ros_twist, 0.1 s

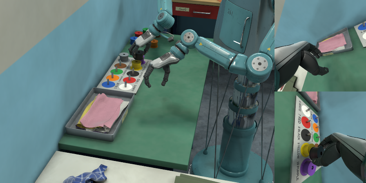R 453 -308 83, 5 -41 -91, 99 12 0, 42, tips 15 16 125, 21 74 125, 4 73 125. L 554 109 148, 13 0 -99, -99 5 -13, 50, tips 15 -15 124, 21 -79 125, 4 -79 125. Base. Camera 1188 1389 917, -34 -80 -49, -92 38 2

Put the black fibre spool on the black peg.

right_twist: {linear: {x: 0.101, y: 0.115, z: -0.001}, angular: {x: 0.00, y: 0.00, z: 0.00}}
right_gripper: {position: 0.027}
right_thumb: {thumb_x: 0.000, thumb_y: 0.000, thumb_z: 0.000}
right_index: {index_x: 0.000, index_y: 0.000, index_z: 0.000}
right_middle: {middle_x: 0.000, middle_y: 0.000, middle_z: 0.000}
left_twist: {linear: {x: 0.000, y: 0.000, z: 0.000}, angular: {x: 0.00, y: 0.00, z: 0.00}}
left_gripper: {position: 0.050}
left_thumb: {thumb_x: 0.000, thumb_y: 0.000, thumb_z: 0.000}
left_index: {index_x: 0.000, index_y: 0.000, index_z: 0.000}
left_middle: {middle_x: 0.000, middle_y: 0.000, middle_z: 0.000}
cmd_vel: {linear: {x: 0.000, y: 0.000}, angular: {z: 0.00}}
